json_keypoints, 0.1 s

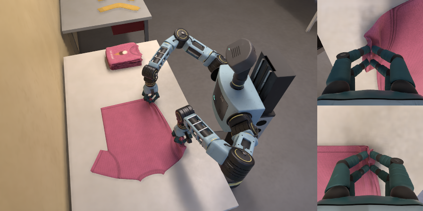R 481 -141 23, 0 0 -100, -98 -19 0, 0, tips 19 -11 129, 19 6 127, -19 7 128, -19 -9 128. L 344 163 43, 0 -1 -100, 98 20 0, 0, tips 19 9 129, 19 -7 127, -19 -7 129, -19 7 129. Base. Camera 514 731 1057, -6 -62 -78, -100 10 0
{"right": {"points": [480.7, -140.6, 143.2, 491.2, -138.6, 23.2, 471.3, -142.5, 23.1], "thumb": [18.5, -10.6, 128.9], "index": [18.6, 5.9, 127.4], "middle": [-18.6, 6.7, 128.1], "ring": [-18.6, -8.9, 128.5]}, "left": {"points": [344.7, 163.9, 163.0, 354.1, 165.0, 42.9, 334.5, 161.1, 43.0], "thumb": [18.6, 9.0, 128.5], "index": [18.6, -6.5, 127.4], "middle": [-18.6, -7.1, 128.6], "ring": [-18.6, 6.9, 128.5]}, "base": [0.0, 0.0, 0.000]}

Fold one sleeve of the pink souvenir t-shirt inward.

{"right": {"points": [484.7, -139.7, 147.6, 495.1, -137.7, 27.7, 475.5, -141.6, 27.6], "thumb": [18.6, 10.3, 117.8], "index": [18.6, -22.1, 108.4], "middle": [-18.6, -21.9, 108.9], "ring": [-18.6, 21.2, 108.4]}, "left": {"points": [356.7, 165.9, 176.5, 366.3, 167.1, 56.5, 346.7, 163.2, 56.5], "thumb": [18.6, -10.5, 117.5], "index": [18.6, 21.3, 108.9], "middle": [-18.6, 22.5, 108.2], "ring": [-18.6, -22.0, 108.4]}}
